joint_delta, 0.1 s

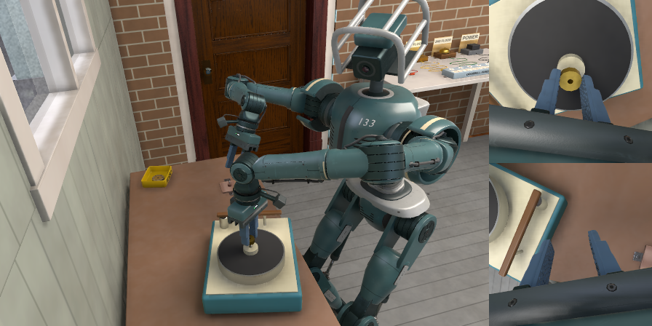R joints 99 56 -83 129 -100 87 67, 421 -183 218, 43 6 -90, 12 -99 -1, 46. L joints 111 16 -115 79 -66 76 170, 518 63 158, 1 0 -100, 91 40 1, 27. Torso joints 350. Base. Camera 886 733 818, -42 -76 -50, -86 51 -6

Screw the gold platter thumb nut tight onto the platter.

R499498500494501500496500 L486498495496497492496473 T499 B500500500
